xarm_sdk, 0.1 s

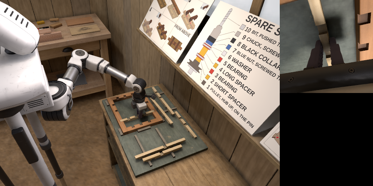R 674 63 829, 0 -1 -100, -4 -100 1, 15. Base. Camera 271 -796 1770, 33 70 -63, 90 -43 0
arm.set_servo_cartesian([673.6, 62.7, 828.7, 179.5, -0.3, -2.5])
arm.set_gripper_position(119)
base.move(0.0, 0.0, 0.0)

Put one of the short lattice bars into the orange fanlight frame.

arm.set_servo_cartesian([673.6, 62.6, 825.7, 180.3, -0.5, -2.5])
arm.set_gripper_position(0)
